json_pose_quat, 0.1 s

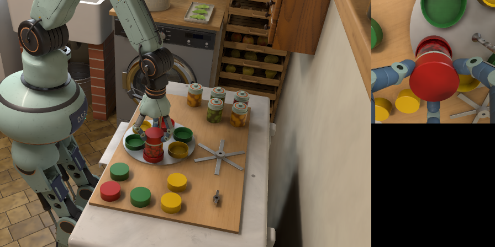R 408 -161 111, 0 0 -100, 77 64 0, 51, tips 0 -32 145, 30 18 146, -29 17 145. Base. Camera 631 -1138 885, -10 80 -59, 98 18 8
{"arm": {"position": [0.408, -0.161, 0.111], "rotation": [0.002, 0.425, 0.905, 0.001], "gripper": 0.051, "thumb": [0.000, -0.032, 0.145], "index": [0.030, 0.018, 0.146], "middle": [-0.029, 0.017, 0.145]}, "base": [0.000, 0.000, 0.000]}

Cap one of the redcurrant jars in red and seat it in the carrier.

{"arm": {"position": [0.408, -0.161, 0.107], "gripper": 0.036, "thumb": [0.000, 0.003, 0.127], "index": [-0.013, -0.008, 0.116], "middle": [0.013, -0.007, 0.116]}}
